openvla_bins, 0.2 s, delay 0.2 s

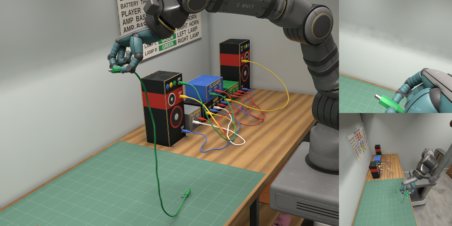R -103 -80 836, -32 95 -3, -73 -23 65, 3, tips 16 28 90, 16 48 93, 5 38 54. Base. Camera 664, -7 -93 -35

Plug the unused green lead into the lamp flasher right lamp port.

128 127 129 128 128 128 0 128 128 128 128 128 128 128 128 128 128 90 128
